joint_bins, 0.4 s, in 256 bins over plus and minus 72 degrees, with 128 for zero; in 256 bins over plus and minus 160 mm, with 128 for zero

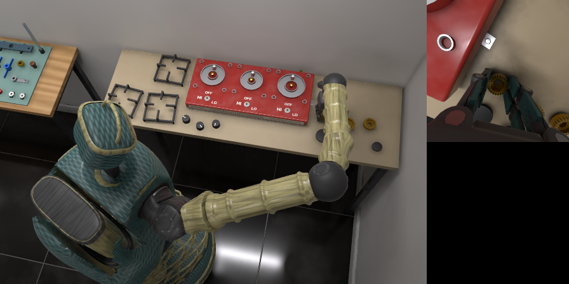R joints 126 43 37 92 -63 -66 -12, 805 -365 849, 0 0 -100, 67 -74 0, 37. Torso joints 507. Base. Camera -60 -636 2482, 27 31 -91, 63 -77 -8

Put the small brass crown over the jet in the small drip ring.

128 128 128 128 128 128 128 73 128 128 128 128
